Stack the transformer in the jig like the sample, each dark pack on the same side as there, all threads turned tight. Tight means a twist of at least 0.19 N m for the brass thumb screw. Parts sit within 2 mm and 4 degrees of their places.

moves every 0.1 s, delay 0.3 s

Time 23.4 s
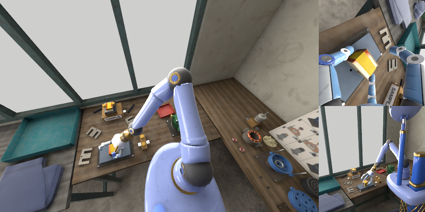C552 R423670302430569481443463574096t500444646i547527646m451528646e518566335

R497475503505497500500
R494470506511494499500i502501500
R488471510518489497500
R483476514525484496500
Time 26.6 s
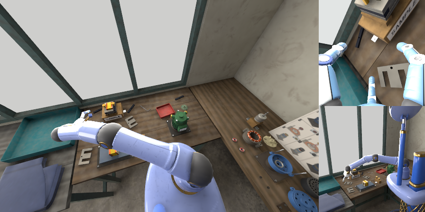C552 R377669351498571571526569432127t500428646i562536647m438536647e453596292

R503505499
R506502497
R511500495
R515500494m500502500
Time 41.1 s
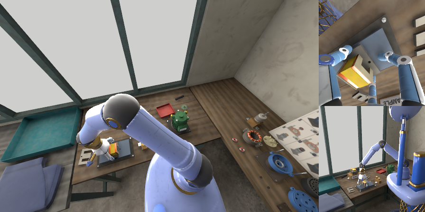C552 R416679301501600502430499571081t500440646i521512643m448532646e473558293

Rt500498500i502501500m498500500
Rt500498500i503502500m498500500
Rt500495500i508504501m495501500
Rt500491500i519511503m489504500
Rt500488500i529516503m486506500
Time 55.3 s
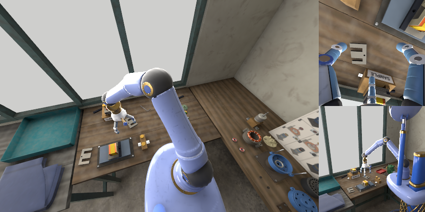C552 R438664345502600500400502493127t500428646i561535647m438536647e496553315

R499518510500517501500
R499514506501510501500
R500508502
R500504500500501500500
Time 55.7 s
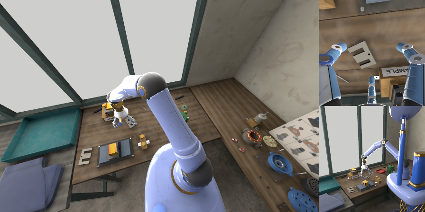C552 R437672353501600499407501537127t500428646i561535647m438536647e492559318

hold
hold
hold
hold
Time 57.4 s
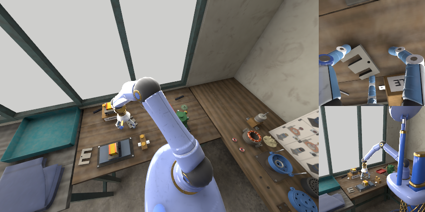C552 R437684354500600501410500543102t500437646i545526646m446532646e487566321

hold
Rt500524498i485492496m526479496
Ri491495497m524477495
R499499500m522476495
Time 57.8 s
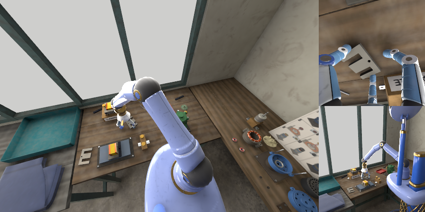C552 R437684354500600501410500543088t500438647i530517645m452533647e487566321

R499495500i499499500m521473496
R500485500
R501476500m519470496
R501473500
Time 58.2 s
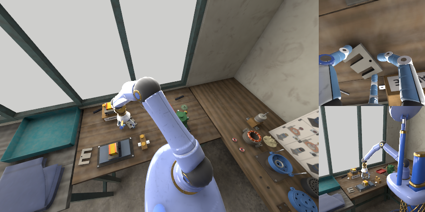C552 R437684354500600501410500543078t500440647i520512642m455536646e487566321

R500477500
R500487500m518470496
R500495499
Rm518469495
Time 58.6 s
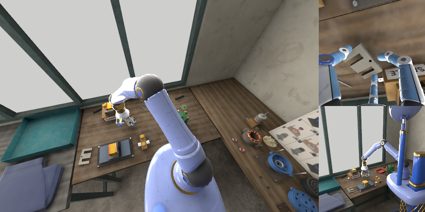C552 R437675354500600501410499543078t500440646i520512642m455535646e490561319

R500499500500500499500
hold
Rt501522499m517470495
R500498499500499500500
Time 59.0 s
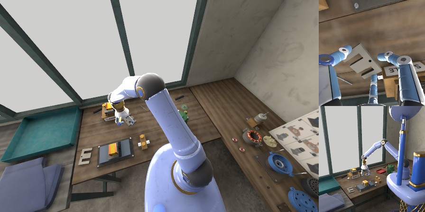C552 R437673354500600500410500543078t500439646i520512642m454534647e491560318

R501498497500496500500
R502497495500491500500
R503495491500483500500
R505494487501475500500
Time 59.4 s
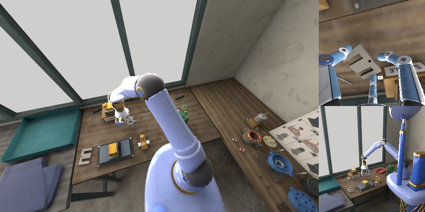C552 R437673354500600500409500542079t500439646i520512642m452533646e491560318

R506493481501466500500
R507492477500460499500
R508491476500456499500
R508492475500454500500
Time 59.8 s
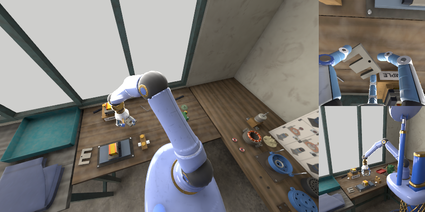C552 R439672349500600501401500514079t500439646i520512642m451533646e493558317

R508492474500453500500e517492502
R508491474500453500500e516493502
R508491475500453500500e514493500
R508492474500454500500t501522499m519470496e512494499
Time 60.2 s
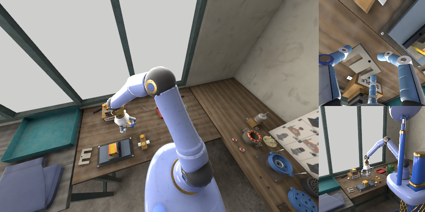C552 R441669339500600501413500451079t500439646i520512642m451533646e499553316

R508492475500454500500e512494499
R509493475500453500500
R508496474500453500500
R508499475500455500500
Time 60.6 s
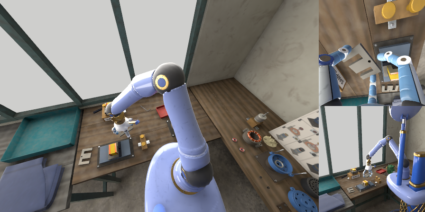C552 R444666328500600500465500406079t500439646i520512642m451532646e505550316

R507506477500458500500
R507513480500463500500
R505517484499471500500
R503517488499479501500
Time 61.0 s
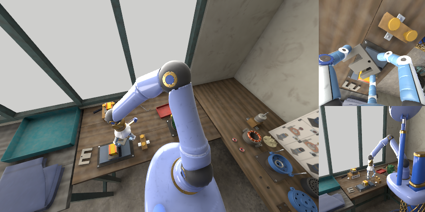C552 R448665317500600500532500405080t500439646i520512642m450532647e509549317

R502513493500488501500
R501509496500494500500
R501505498500498500500
hold
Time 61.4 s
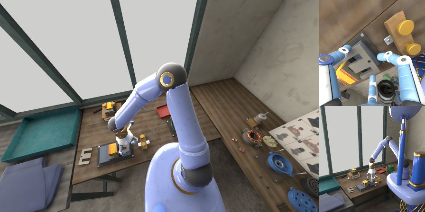C552 R449672311500600499566500425080t500439646i520512642m450532647e508552320

hold
hold
R498500500
R497501500500499500500
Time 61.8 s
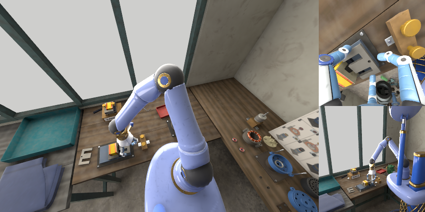C552 R449675310500600499568500427080t500439646i520512642m450532647e506554321

R496502499
R496502499501499500500
R497501500501499500500
hold
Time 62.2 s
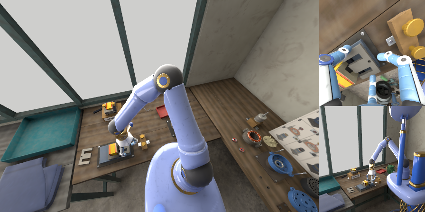C552 R449675310500600499569499427080t500439646i520512642m450532647e505554321

hold
hold
hold
R500499499
R499499499499500500500
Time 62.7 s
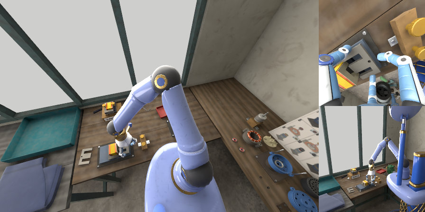C552 R448676310501600500570500428080t500439646i520512642m450532647e503555321

R498498499
R496498499
R494499498
R495499498
R496499499
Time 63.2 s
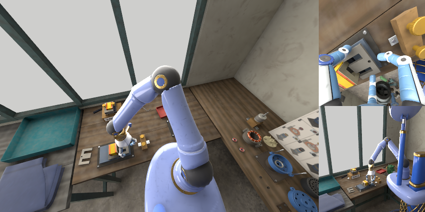C552 R447676309501600500569499428080t500439646i520512642m450532647e503556322

hold
hold
hold
R496499498
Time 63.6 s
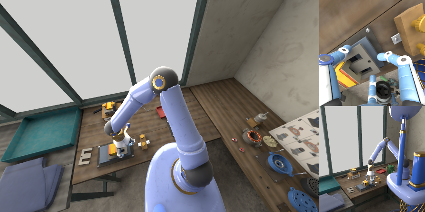C552 R445676309501600500570499428080t500439646i520512642m450532647e502557322

R492499497
R487499496
R484499495
R484499494499500501500
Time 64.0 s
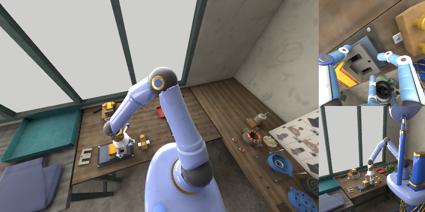C552 R444676308501600500570499428080t500439646i520512642m450532647e501557322

R487499495
R491499497
R495499498t501522499m520472496
R497500499
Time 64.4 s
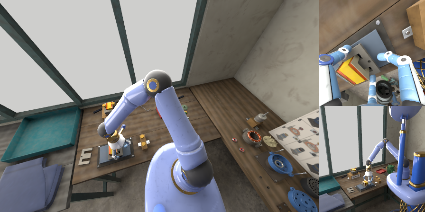C552 R437676307501600499569498428080t500439646i520512642m450532647e497559322

hold
hold
hold
R501500500t501511500m512488499
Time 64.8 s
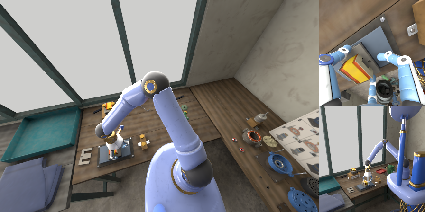C552 R435677306501600499569499428080t500439646i520512642m450532647e495561322

Rt500501500m500500501
Rt500499500i501501500m499500500
Rt500499500i502501500m499500500
Rt500498500i503502500m499500500
Rt500498500i503502500m498500500
Rt500494500i514508503m492503500
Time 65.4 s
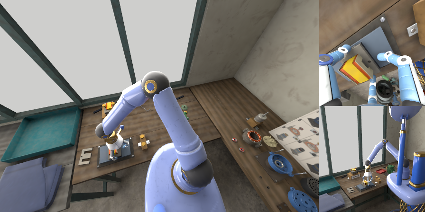C552 R435677306500600499569499428083t500437646i521512642m448534647e495561322

Rt500490500i524514504m487505500
Rt500490501i532518504m485506500
Rt500494500i528516501m491503499
Rt500499500m498500500
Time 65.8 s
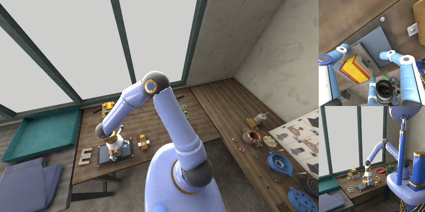C552 R435677306500600499569499428096t500433646i529517644m443535647e495561322

Rt500502500m502498500
Rt500503500m503498500
Rm504498500
R500498500m504498500
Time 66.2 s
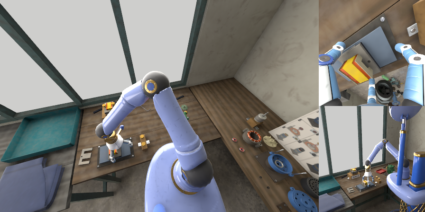C552 R435677306500600499569499428132t500425647i560534647m433539647e495561322

R500494500
R501487501500501500500
R503480503500503500500
R507475508501508500500
R514473515501516499500
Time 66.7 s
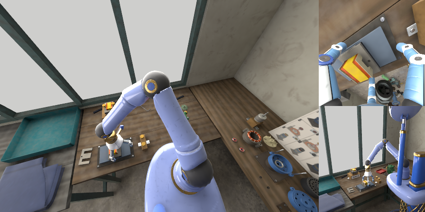C552 R435676306500600499570499428127t500428646i561535646m438536647e495560322

R521475524500525500500
R528480532500533500500
R533486538501539500500
R536493542501543500500
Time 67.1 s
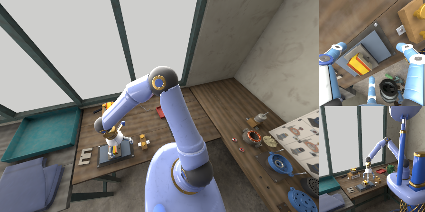C552 R438666310500600500560500420127t500428646i561535646m438536647e502553319

R538497544501546500500
R539499545500547501500
R538500545501546501500
R538501545501546501500
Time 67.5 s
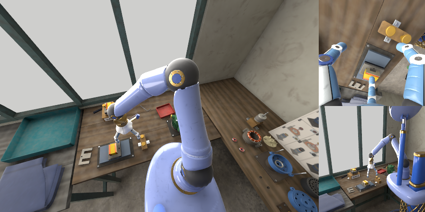C552 R452660325499600501509501400127t500428646i561535646m438536647e515545314

R538502545501546501500
R538503545500545502500
R539504545500546502500
R538504545500546502500
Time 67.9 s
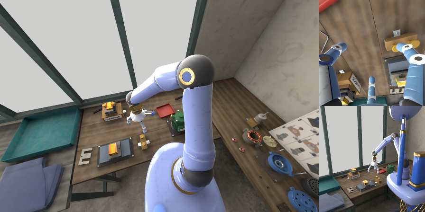C552 R469660344498600503443501418127t500428646i561535646m438536647e522542312

R538505544501545502500
R538505544500546502500
R538505545500546503500
R539505545500546503500
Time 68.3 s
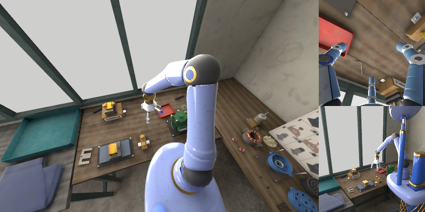C552 R485661363497600504404498472127t500428646i561535646m438536647e527544315

R539505545500546503500
R538505545500545503500
R538505545500545504500
R539505545500546504500
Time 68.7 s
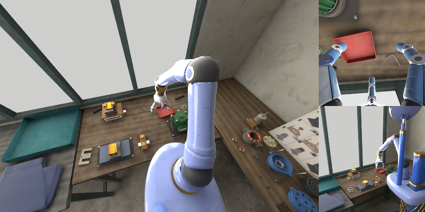C552 R502663381496600505408495539127t500428646i561535646m438536647e530548321

R539506544500546504500
R538507545499546504500
R538509544499545505500
R536512542500542504500
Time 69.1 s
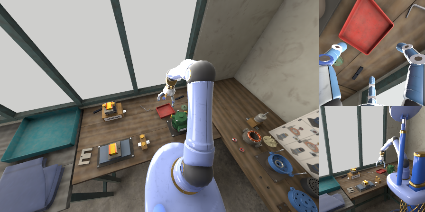C552 R517665398496600507446492584127t500428646i561535646m438536647e533557330

R531513536500536504500
R524512529500529503500
R517510520500521502500
R510508512501512501500
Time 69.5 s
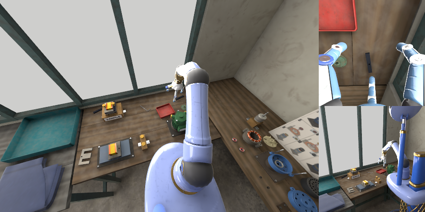C552 R535669419495599508519493598127t500428646i561535646m438536647e536571340

R505505506501506501500
hold
R500501500
hold
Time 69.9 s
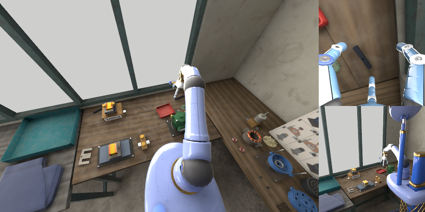C552 R543674428494599510550495587127t500428646i561535646m438536647e538583345

hold
hold
R500506500500500499500
R500513500
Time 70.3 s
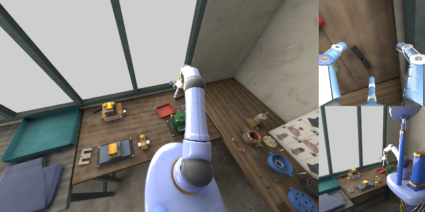C552 R544675428494599510551494586127t500428646i561535646m438536647e539584346

R500518500
R500519499501500499500t500502500i497498500m502499500
R500515499t500508500i492495500m507496500
R500509500t500511500i489494500m510494500
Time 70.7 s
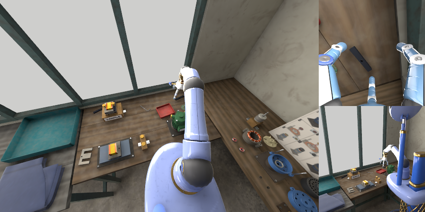C552 R544678428495599510551494586127t500428646i561535646m438536647e538585346

R501504500t500510500i489494500m510494500
Rt500508500i489494500m510494500
Rt500502500i489494500m500499500
Rt500497501i498499501m503497501
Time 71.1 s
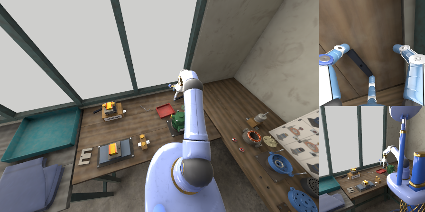C552 R544683428496599511551493586111t500436646i553530646m444532646e538588347

Rt500501501i497498500m508494501
Rt500506501i494496500m513492501
R499502500t500508501i492495499
Rt500513500i489494499m517489500
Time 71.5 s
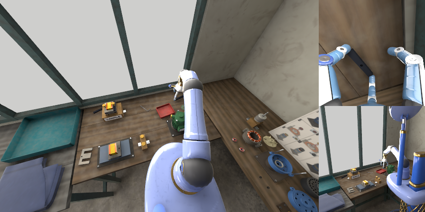C552 R544683428496599511551493586101t500437646i543525646m446532646e538588347

Rt500515499i491495498m516488499
Rt500514500i493496499m515487499
R500499501m514485499
R500495501
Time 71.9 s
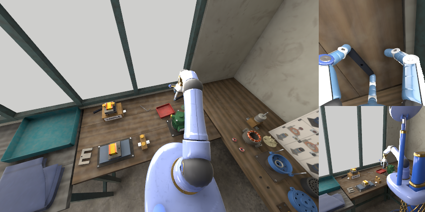C552 R544683428496599511551493586092t500438647i534520646m450532647e538588347

R500486500m512483499
R500477500
R500474500
R500478500m511482499
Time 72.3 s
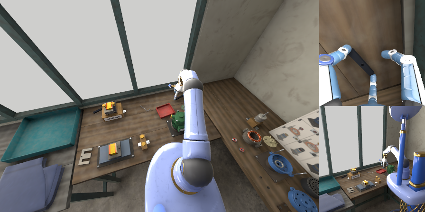C552 R544682428496599511551493586087t500439646i529517645m451533646e538588347

R500488499
hold
hold
hold
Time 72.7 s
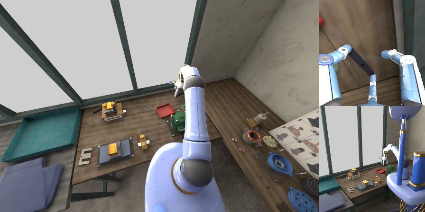C552 R544673428496599511551493586087t500438646i529517645m451533646e538582345

hold
R496498496499499500500t501513500m511482499
R491497491499498500500
R484496485500496500500
R477495478500493499500
R468493469499491499500
